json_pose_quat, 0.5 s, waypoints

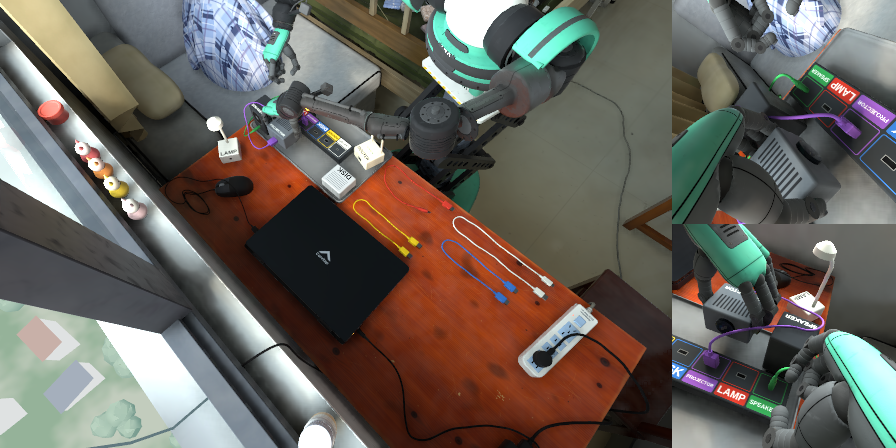R 465 -292 110, -9 36 -93, 97 25 0, 15, tips 17 26 106, 17 68 108, 6 44 74, -10 41 66, -21 39 59. L 549 -155 78, 11 3 -99, -5 100 2, 67, tips 30 -8 124, 19 -91 125, 3 -88 126, -14 -85 121, -28 -81 109. Base. Camera 734 517 878, -18 -37 -91, -87 50 -3
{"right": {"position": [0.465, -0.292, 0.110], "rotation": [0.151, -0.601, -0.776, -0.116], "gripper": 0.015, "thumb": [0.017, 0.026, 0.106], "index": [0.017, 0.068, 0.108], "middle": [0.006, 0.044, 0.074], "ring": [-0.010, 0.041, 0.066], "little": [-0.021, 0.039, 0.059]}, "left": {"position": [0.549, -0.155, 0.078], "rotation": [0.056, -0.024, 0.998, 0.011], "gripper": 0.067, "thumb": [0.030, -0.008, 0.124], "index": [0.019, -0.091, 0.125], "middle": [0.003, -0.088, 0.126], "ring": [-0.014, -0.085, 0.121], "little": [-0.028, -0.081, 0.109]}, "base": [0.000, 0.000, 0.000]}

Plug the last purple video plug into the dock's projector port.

{"right": {"rotation": [0.150, -0.601, -0.777, -0.116], "thumb": [0.017, 0.026, 0.107], "middle": [0.006, 0.044, 0.075]}, "left": {"position": [0.542, -0.153, 0.059], "rotation": [0.059, -0.018, 0.998, 0.014], "gripper": 0.052, "thumb": [0.024, -0.071, 0.099], "index": [0.020, -0.048, 0.117], "middle": [0.005, -0.064, 0.121], "ring": [-0.012, -0.076, 0.121], "little": [-0.028, -0.078, 0.109]}}
